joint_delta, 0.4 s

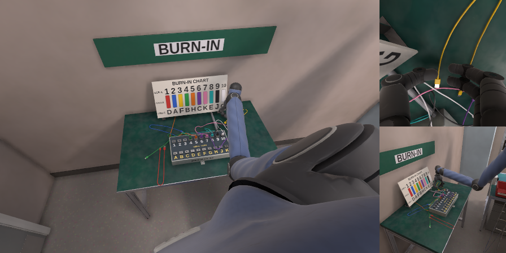R joints 18 17 36 74 10 -99 103, 651 -768 23, -2 -1 -100, -88 -47 2, 19, tips 0 -22 158, 15 20 160, -15 20 160. Torso joints 941. Base. Head -35 50. Camera 119 -53 952, 52 -36 -77, -57 -82 0

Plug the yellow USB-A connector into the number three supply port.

R497496498504500500499501t500500500i500500500m500500500 B500500500 E501500
